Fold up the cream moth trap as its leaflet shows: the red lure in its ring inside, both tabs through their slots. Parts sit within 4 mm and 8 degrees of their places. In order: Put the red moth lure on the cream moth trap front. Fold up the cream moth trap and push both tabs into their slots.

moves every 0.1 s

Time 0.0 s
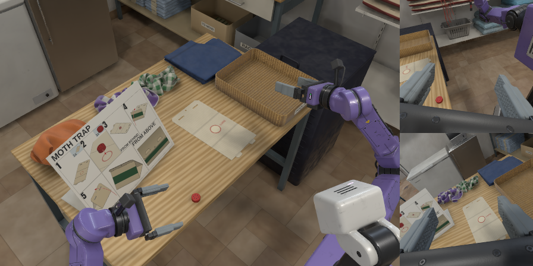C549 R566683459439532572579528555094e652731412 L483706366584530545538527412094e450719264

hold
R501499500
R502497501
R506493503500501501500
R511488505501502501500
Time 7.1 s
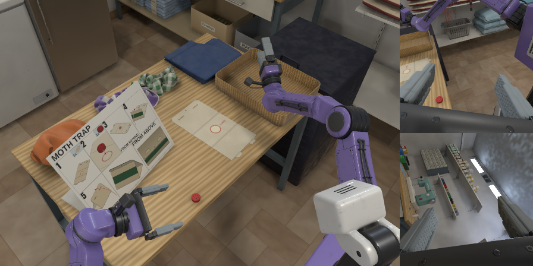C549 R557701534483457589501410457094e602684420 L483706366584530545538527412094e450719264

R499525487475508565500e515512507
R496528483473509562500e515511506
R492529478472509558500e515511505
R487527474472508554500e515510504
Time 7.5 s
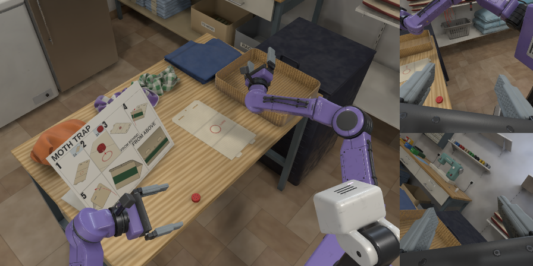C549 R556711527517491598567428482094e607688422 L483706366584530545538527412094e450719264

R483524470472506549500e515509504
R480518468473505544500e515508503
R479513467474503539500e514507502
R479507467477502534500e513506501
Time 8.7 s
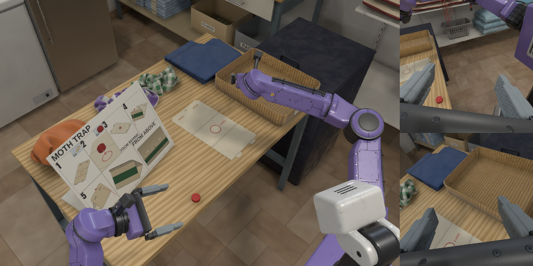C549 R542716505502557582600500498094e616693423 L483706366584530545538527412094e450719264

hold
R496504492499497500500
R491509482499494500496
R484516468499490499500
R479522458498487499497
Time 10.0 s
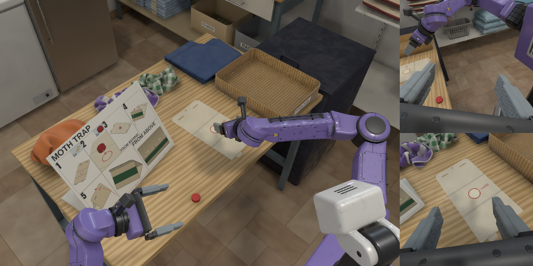C549 R522738464469562572591498540078e622698424 L483706366584530545538527412094e450719264

R472530442497482498500
R472530442497482498497
R472530442497482499500
R472530442497482499497
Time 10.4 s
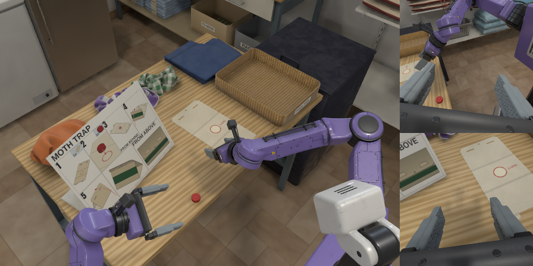C549 R513747445457565563582498558072e618698425 L483706366584530545538527412094e450719264

R472530441497482499500
R473530441497482499497
R474529444497483499500e473508505
R476527448497484499500e473508504
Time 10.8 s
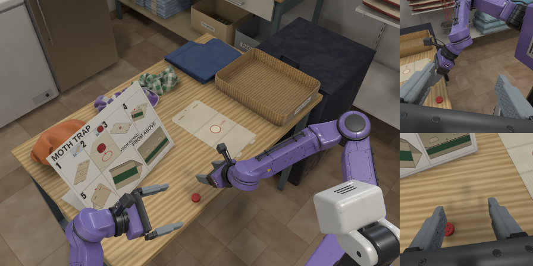C549 R504757426447567551568499573066e609698426 L483706366584530545538527412094e450719264

R480521458497487499500e477507503
R486516468498490500500e482503501
R492509481499494500500
hold
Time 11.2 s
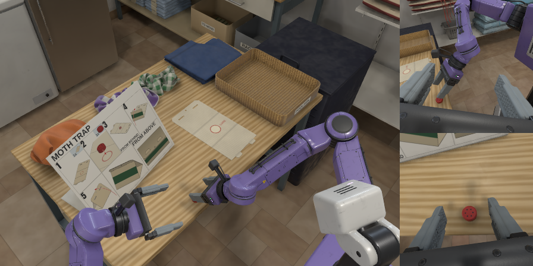C549 R498763414441569543559500581066e602700427 L483706366584530545538527412094e450719264

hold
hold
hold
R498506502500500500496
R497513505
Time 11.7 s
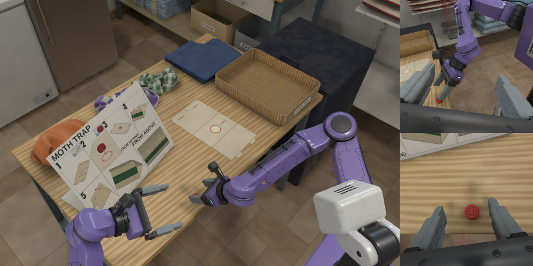C549 R498764414441569542558500582063e602700427 L483706366584530545538527412094e450719264

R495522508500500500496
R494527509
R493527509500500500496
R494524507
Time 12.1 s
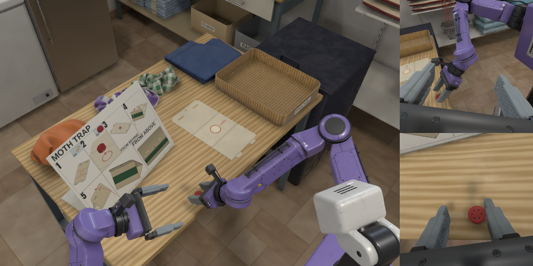C549 R496771416441569542558500582055e599704428 L483706366584530545538527412094e450719264

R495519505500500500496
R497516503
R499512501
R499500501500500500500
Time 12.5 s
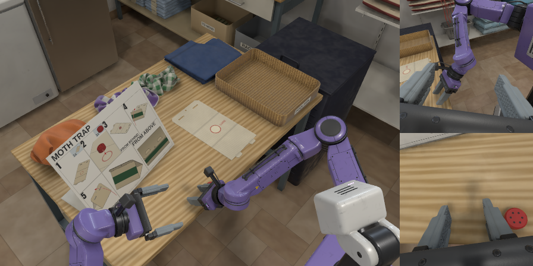C549 R495775417441569542558500582051e597705428 L483706366584530545538527412094e450719264

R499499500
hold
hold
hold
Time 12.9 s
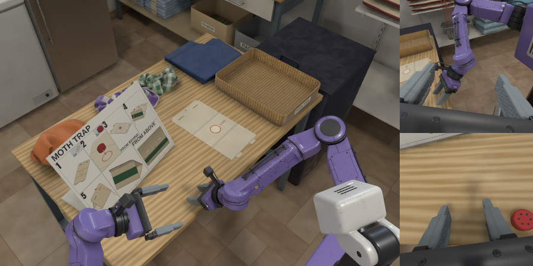C549 R495775417441568542558499582051e597705428 L483706366584530545538527412094e450719264

R503491502
R508483505500500500505
R517476512
R527478518500500500511
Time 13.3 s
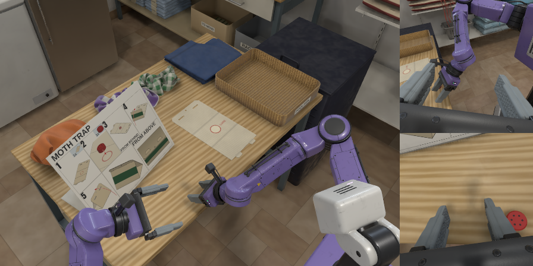C549 R496772418441568542558499582056e601704428 L483706366584530545538527412094e450719264

R536484524
R539491526500500500503
R535496524
R527499518
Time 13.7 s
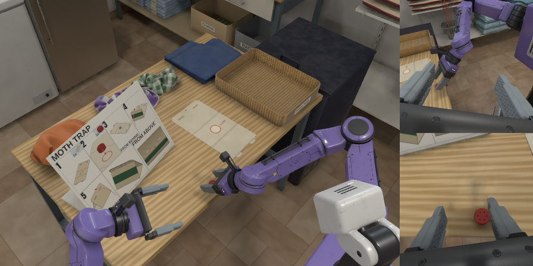C549 R509767427440568542558500582065e618706427 L483706366584530545538527412094e450719264

R516500511
hold
hold
hold
hold
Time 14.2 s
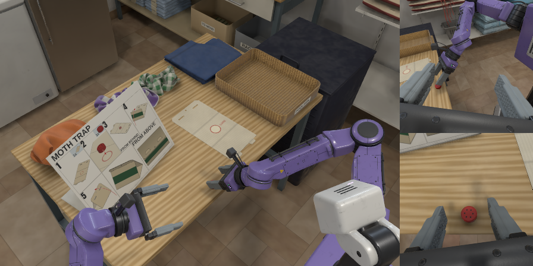C549 R513767430441568542558499582065e624707426 L483706366584530545538527412094e450719264

R498507501500500500496
R496515503
R494523504500500500496
R493525505500500500496
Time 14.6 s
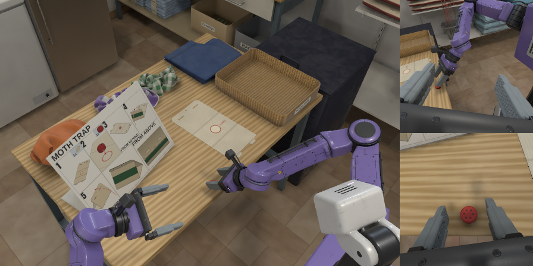C549 R512769430441568542558499582059e622708427 L483706366584530545538527412094e450719264

R494523504500500500496
R496519503500500500496
R498512502500500500496
R499505500500500500496
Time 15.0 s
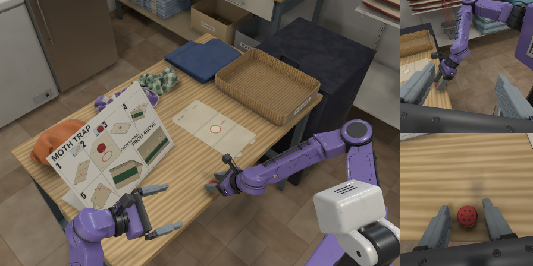C549 R510777432441569542558499582051e618710428 L483706366584530545538527412094e450719264

hold
R500500500
hold
R500500500500500500496
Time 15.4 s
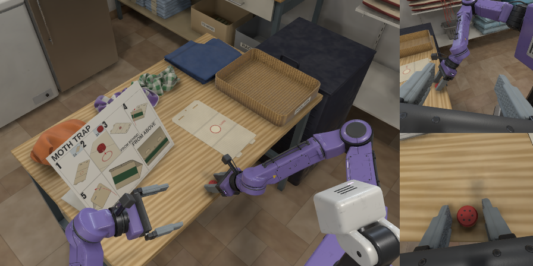C549 R510778432441569542558499582045e618710428 L483706366584530545538527412094e450719264

R500500500
R500500500500500500496
hold
R500500500500500500496
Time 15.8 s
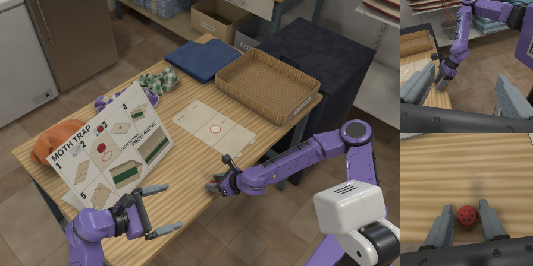C549 R510778432441569542558499582037e618710428 L483706366584530545538527412094e450719264

hold
R500500500500500500496
hold
R500500500500500500496
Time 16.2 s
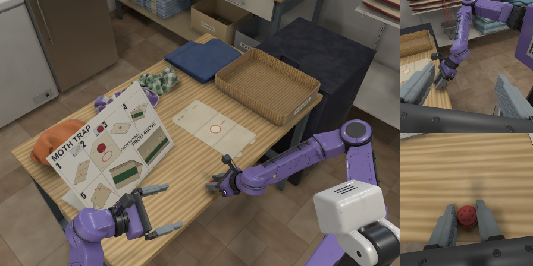C549 R510778432441569542558499582031e618710428 L483706366584530545538527412094e450719264

hold
R500499500500500500496
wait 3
R500490500
R501481504
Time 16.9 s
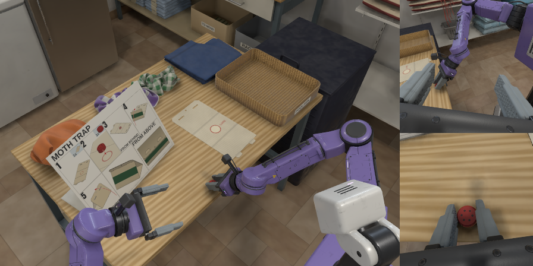C549 R510777432441569542558499582030e618710428 L483706366584530545538527412094e450719264

R504477520500502501500
R507481538500505501500
R510489555500507500500
R512495565500508500500
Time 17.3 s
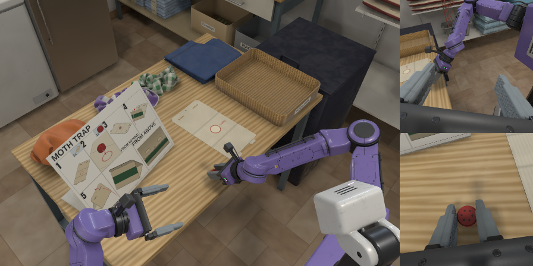C549 R512771441442568545561500579030e623709427 L483706366584530545538527412094e450719264

R513498569500508500500
R513499571500509501500
R513500570500509500500
R513501570500509500500
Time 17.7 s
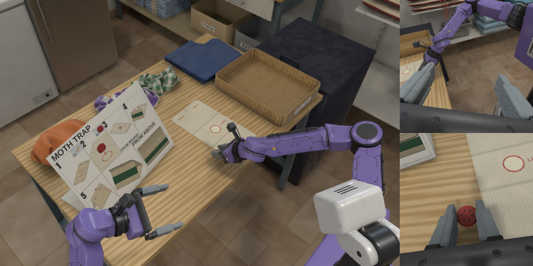C549 R515770465447568550569500573030e625710426 L483706366584530546538527412094e450719264

R513501568500508500500
R512502563501508500500
R510502551501506500500
R507502537501505500500
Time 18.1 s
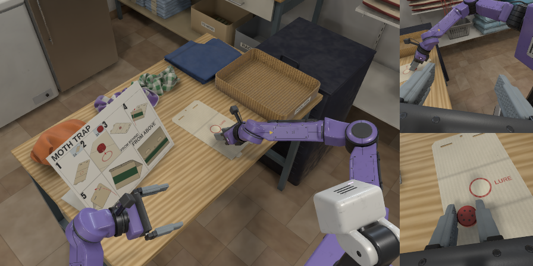C549 R519771486451569554575500566030e621710427 L483706366584530546538527412094e450719264

R504501521
hold
hold
R500500500
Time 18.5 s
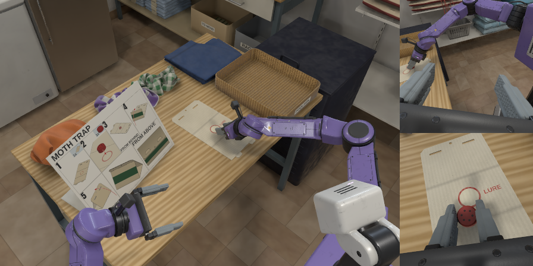C549 R520771491453568556576500565030e620710428 L483706366584530545538527412094e450719264

R500500500
hold
R497501504
R492504511
R487507519
R483511525
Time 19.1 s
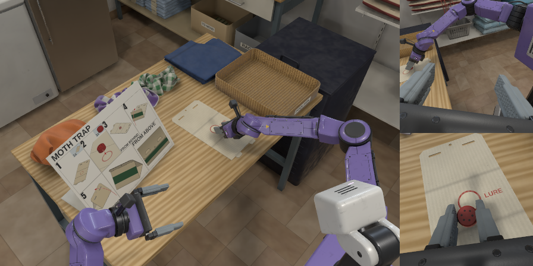C549 R519772493453568556576500565030e616710428 L483706366584530545538527412094e450719264

R484512524
R489513517
R495511508
R499507503
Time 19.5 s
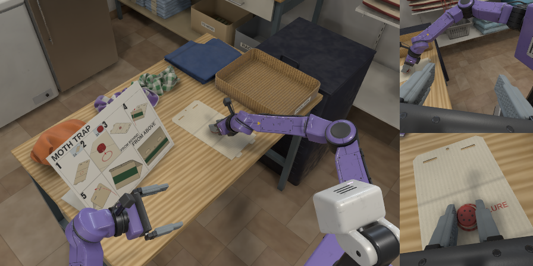C549 R514777501453569556576500565030e608712429 L483706366584530545538527412094e450719264

R500502501500500500522
hold
R500500500
hold
hold
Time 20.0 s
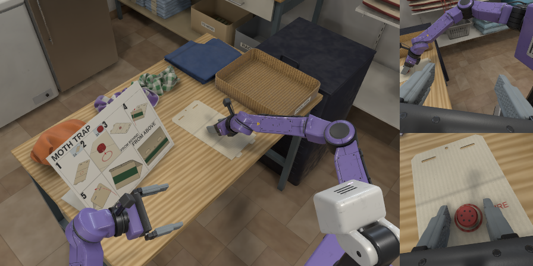C549 R514777501453569556576500565052e608712429 L483706366584530545538527412094e450719264

hold
R500490500 L497501500499497499500
R500479499 L494503501498493499500
R499466494500499500500 L489505502496487498500
R498462485500498500503 L485507502495483497500
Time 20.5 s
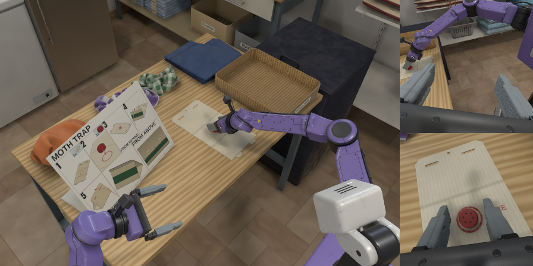C549 R514772501453569555576500565052e609710429 L481707367581530550544525414094e450720261

R495468467499496499500 L482508502494479496500
R492479449499494499500 L480509503493478496500
R489488435499492498500 L480510503493477496500
R488492429499492498504e517494496 L479510503493477497497
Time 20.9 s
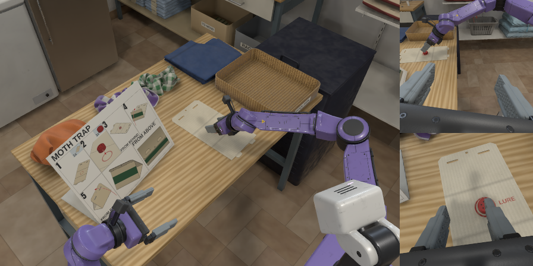C549 R512764487450569552572500569055e615706428 L475710368568531566564516425094e451720253

R488493428499491498500e513496497 L479510502493477497500
R488493427498491498500 L479509502493477496500
R488493428498491498500 L479510502493477496500
R488493427498491498504 L479510502493477496500
